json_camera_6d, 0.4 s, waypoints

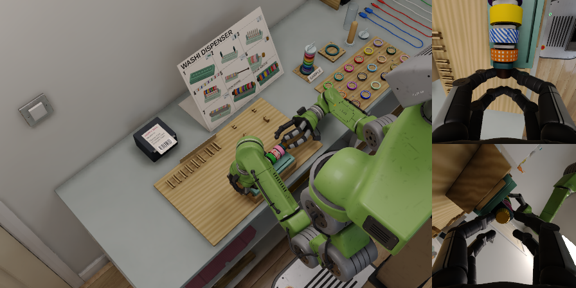R 238 -11 1594, -73 60 -34, 48 9 -87, 31, tips 18 -22 145, 18 25 147, -18 24 147, -18 -23 146. L 84 135 1520, -5 44 90, 68 67 -29, 19, tips 19 17 145, 18 -18 145, -18 -4 145, -18 5 145. Base. Camera 1462, -5 -53 -84
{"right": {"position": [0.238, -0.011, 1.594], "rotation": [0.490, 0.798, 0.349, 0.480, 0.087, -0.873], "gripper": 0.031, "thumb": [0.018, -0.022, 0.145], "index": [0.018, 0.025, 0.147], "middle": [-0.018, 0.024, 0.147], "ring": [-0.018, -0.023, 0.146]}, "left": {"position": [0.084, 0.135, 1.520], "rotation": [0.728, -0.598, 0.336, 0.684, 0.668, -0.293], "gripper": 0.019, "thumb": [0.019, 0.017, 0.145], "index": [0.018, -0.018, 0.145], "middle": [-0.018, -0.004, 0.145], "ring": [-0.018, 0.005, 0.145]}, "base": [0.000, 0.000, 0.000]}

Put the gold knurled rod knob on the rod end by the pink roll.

{"right": {"position": [0.237, -0.019, 1.591], "rotation": [0.470, 0.795, 0.383, 0.475, 0.138, -0.869], "gripper": 0.046, "thumb": [0.019, -0.039, 0.148], "index": [0.018, 0.023, 0.146], "middle": [-0.018, 0.023, 0.147], "ring": [-0.018, -0.023, 0.147]}, "left": {"position": [0.083, 0.135, 1.520], "rotation": [0.728, -0.598, 0.335, 0.684, 0.667, -0.294], "gripper": 0.004, "thumb": [0.019, -0.013, 0.128], "index": [0.018, 0.026, 0.116], "middle": [-0.018, 0.037, 0.110], "ring": [-0.018, -0.037, 0.110]}, "base": [0.000, 0.000, 0.000]}
